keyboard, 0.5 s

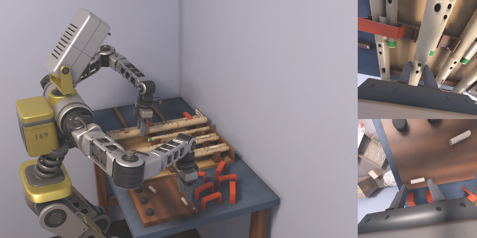R 21 923 1218, 1 100 0, -40 0 92, 52. L -171 897 1636, -16 99 -6, 37 0 -93, 29. Base. Camera 988, 0 45 89, 100 0 0

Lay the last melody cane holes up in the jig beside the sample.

R> a1 f25 j1 L> d1 f29 w1 x10
